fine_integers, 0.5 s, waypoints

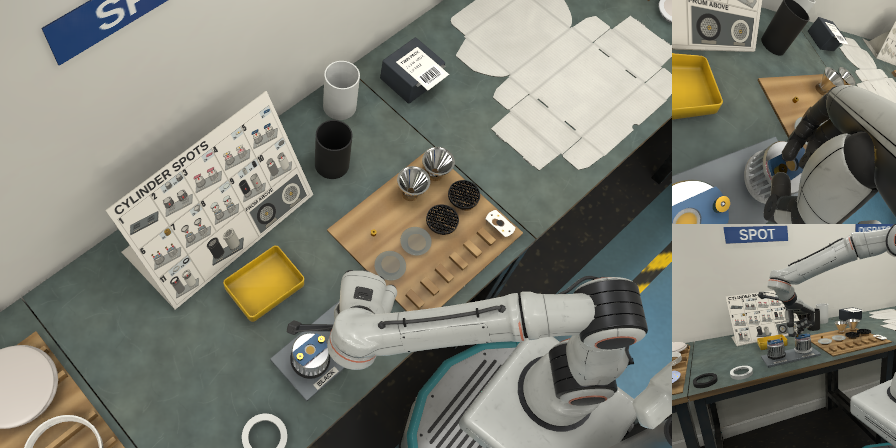R 488 218 90, -1 0 -100, 49 -87 -1, 7, tips 24 46 155, 25 87 156, 9 62 105, -14 57 94, -31 56 84. Base. Camera 214 678 1566, 26 -36 -89, -76 -65 4
48838,21836,9021,-30366,-7958,198,675,2438,4631,15475,2500,8701,15620,917,6172,10513,-1384,5714,9370,-3068,5555,8415,0,0,0

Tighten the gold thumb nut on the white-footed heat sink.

48953,21750,9056,-24093,-20006,47,647,2445,4640,15474,2472,8655,15600,909,6194,10549,-1387,5719,9389,-2959,5595,8378,-4,-26,0
